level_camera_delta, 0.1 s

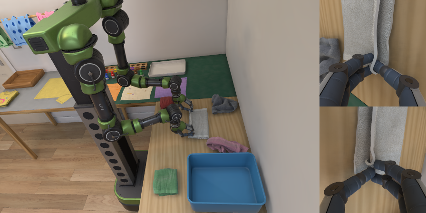R 20 1029 863, 60 79 13, 78 -61 10, 0, tips 0 -5 142, 12 10 146, -12 3 143. L 40 1030 1084, 59 79 -17, -78 61 14, 0, tips 0 7 146, 12 -6 148, -12 -4 148. Base. Camera 1062, -11 66 74, 99 17 0

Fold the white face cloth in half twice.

R500500501t500507497i500490496m500497499 L500499500t500484492i500512494m500512494 B500500500
